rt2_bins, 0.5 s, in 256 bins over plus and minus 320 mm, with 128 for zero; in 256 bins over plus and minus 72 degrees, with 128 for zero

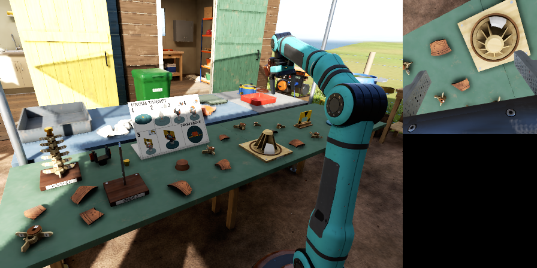R 488 -406 355, -19 -7 -98, 41 90 -14, 110. Base. Camera 17 684 599, 62 -66 -41, -72 -70 3

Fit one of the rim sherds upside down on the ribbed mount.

0 125 107 105 126 113 52 0 128 128 128
